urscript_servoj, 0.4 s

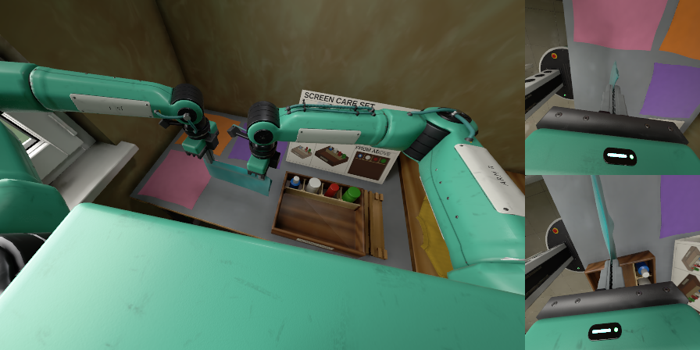R joints 82 9 -89 111 82 -92 20, 415 75 185, 0 1 -100, 99 -15 -1, 2. L joints 106 59 -117 128 -91 75 -31, 442 262 185, -1 0 -100, 99 -15 -1, 2. Torso joints 657. Base. Head 12 57. Camera 124 16 654, 52 11 -84, 20 -98 0
servoj([1.4244, 0.1619, -1.5498, 1.9333, 1.4337, -1.6101, 0.3453]) # right
rq_move(250) # right
servoj([1.8570, 1.0260, -2.0347, 2.2415, -1.5868, 1.3140, -0.5421]) # left
rq_move(250) # left
set_torso([0.657])
set_base([0.000, 0.000, 0.0000])
set_head([0.2018, 1.0013])

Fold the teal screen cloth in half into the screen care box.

servoj([1.4243, 0.1626, -1.5501, 1.9358, 1.4335, -1.6103, 0.3469]) # right
rq_move(255) # right
servoj([1.8556, 1.0221, -2.0339, 2.2427, -1.5881, 1.3137, -0.5368]) # left
rq_move(252) # left
set_base([0.000, 0.000, 0.0005])
set_head([0.2005, 1.0008])
